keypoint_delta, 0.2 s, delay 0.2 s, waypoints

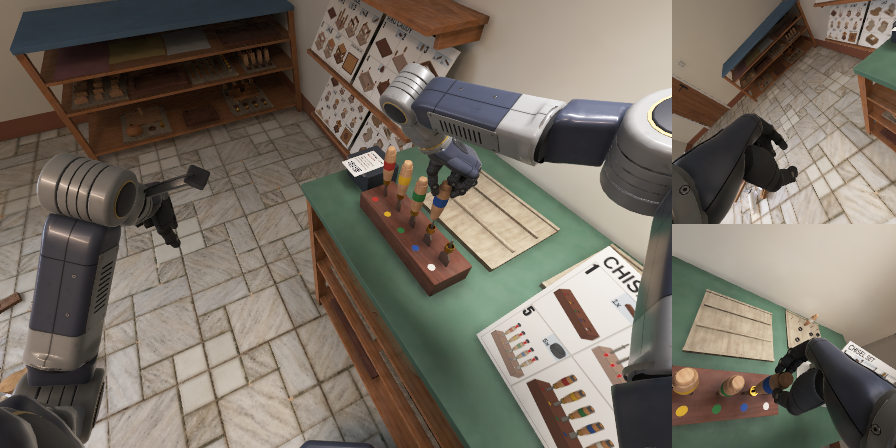R 220 449 474, -1 100 -1, 100 1 3, 19, tips 14 29 124, 24 63 125, 7 63 125, -10 43 56, -22 42 51. L -290 445 361, 0 100 0, 38 0 -92, 17, tips 15 -25 125, 15 -69 126, 6 -43 74, -10 -41 66, -21 -39 59. Base. Camera 688, 0 76 65, 100 0 0

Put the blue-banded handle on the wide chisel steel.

R499511500516500501488499500t503516495i498492497m499492497r500500500l501499500 L500500500t500501500i500500500m500500500r500500499l500500500 B500500500
